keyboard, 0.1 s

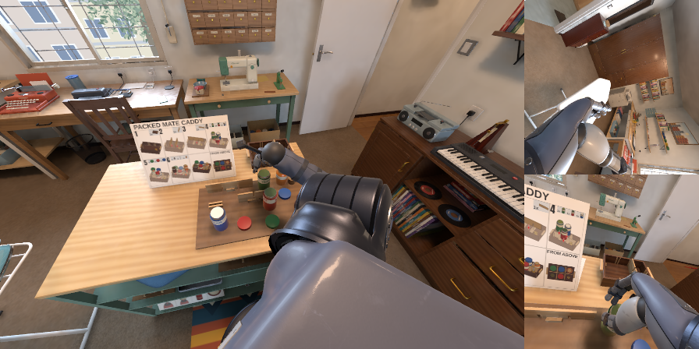R -28 523 521, -33 94 7, 15 -2 99, 20, tips 15 30 125, 24 64 126, 6 64 126, -10 40 66, -21 39 59. L -607 101 -82, -67 -17 72, 71 -42 57, 96, tips 15 12 123, 21 -106 124, 4 -106 125, -13 -107 122, -28 -104 102. Base. Head -57 47. Camera 674, 0 74 68, 100 0 0

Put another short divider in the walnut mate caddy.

R> a5 f6 s14 q4
